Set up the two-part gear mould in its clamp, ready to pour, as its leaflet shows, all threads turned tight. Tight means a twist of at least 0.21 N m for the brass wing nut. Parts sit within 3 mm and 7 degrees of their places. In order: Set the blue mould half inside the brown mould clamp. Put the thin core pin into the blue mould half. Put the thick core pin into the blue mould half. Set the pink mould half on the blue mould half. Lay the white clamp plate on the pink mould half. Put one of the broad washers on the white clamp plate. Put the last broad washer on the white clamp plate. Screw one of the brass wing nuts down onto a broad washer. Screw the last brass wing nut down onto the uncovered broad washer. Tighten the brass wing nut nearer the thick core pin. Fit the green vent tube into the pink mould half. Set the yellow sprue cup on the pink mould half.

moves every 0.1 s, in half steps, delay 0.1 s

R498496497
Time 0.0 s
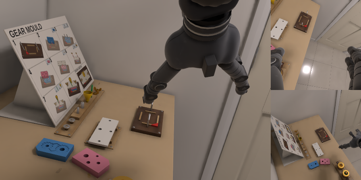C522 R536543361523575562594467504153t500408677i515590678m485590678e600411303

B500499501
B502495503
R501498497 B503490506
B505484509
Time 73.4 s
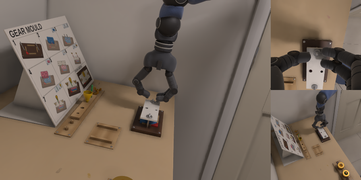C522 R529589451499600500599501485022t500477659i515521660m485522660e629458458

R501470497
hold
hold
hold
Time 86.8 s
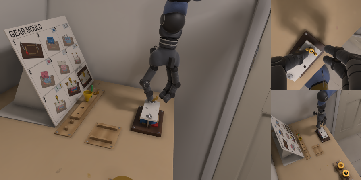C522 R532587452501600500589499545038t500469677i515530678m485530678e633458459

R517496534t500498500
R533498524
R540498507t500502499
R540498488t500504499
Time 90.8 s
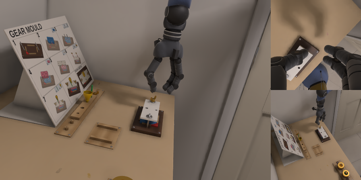C522 R535581460500600500589500545038t500469677i515530678m485530678e638456459

R403508520502502499500e393506479
R388512523502502499500e376512471
R381512523502502499500e372520465
R385516525e372524457
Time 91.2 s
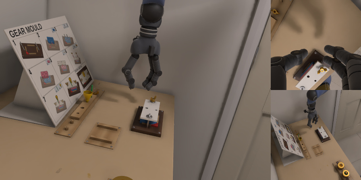C522 R513584465502600499590499543039t500468677i515530678m485530678e618457455

R385514525503502501500
R387514524
R388518523503502501500
R397520522
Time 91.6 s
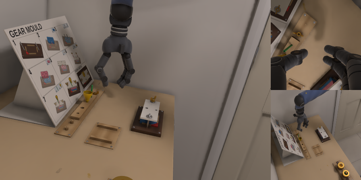C522 R489588470502600499591498542039t500468677i515530678m485530678e591462445

R424524516
R452524510
R482514505
R497502499503500501500
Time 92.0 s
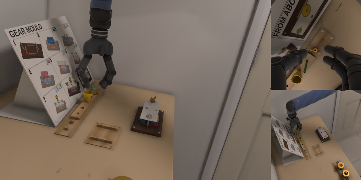C522 R474594474503600500591498542039t500468677i515530678m485530678e570471432

hold
hold
R502506499501502502500
R502514499501504502500
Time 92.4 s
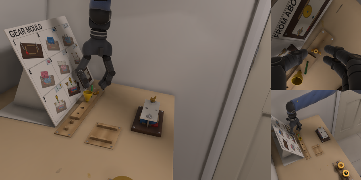C522 R474594474502600500591498542039t500468677i515530678m485530678e569471432

R503524498
R501524497
R502516496
R502502496
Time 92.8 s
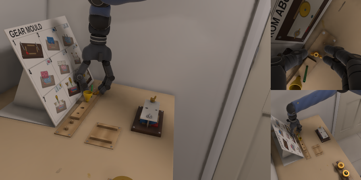C522 R474599474502600501591498540039t500468677i515530678m485530678e569474432

hold
hold
hold
hold
Rt500505500i500495500m500494500
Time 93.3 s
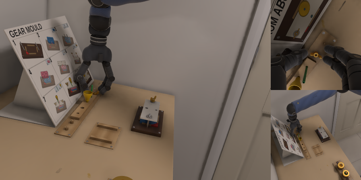C522 R474599474502600501591498540039t500468677i515530678m485530678e569475432

hold
Rt500505500i500495500m500494500
Rt500505500i500495500m500495500
Rt500501500i500499500m500499500
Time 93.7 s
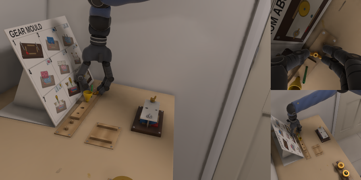C522 R474599474502600501591498540029t500473677i515525678m485524679e569475432

Rt500503499i500499500m500497499
Rt500505498i500498499m500495498
hold
R502490496t500506498i500496499m500493498
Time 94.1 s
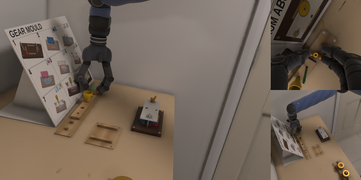C522 R474599474502600501591498540026t500475676i515523678m485524678e569475432

R502476496
R502462496
R504454495
R515446483
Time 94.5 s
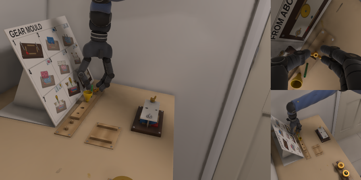C522 R474594474502600501592498540024t500476676i515520677m485524678e570472433

R532434465
R553434446
R569448431499498498500
R579466420
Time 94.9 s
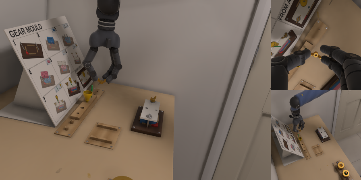C522 R482582466501600502591498540024t500476676i515520677m485524678e581462439

R584478414499498498500e577474538
R583484412497498499500
R584486409497498499500
R585488411496496498500
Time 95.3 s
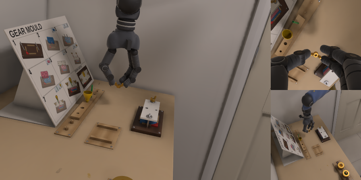C522 R499578448501600502591499542024t500476676i515519677m485524678e600455448

R584488414
R583494412
R580502414499498498500e549502516
R565514431e531508511
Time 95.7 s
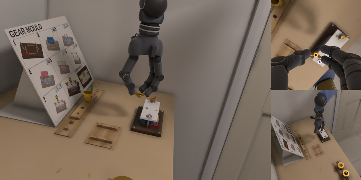C522 R517576431501600501590499544023t500476676i515519677m485524678e614454454

R543528455e514516507
R522530476
R508522490
R502510496
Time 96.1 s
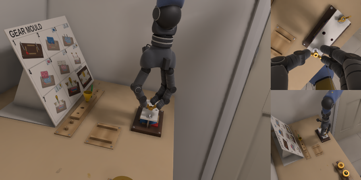C522 R525582423501600501590498544023t500476676i515519677m485524678e619455455

hold
R502498496
hold
R501498497
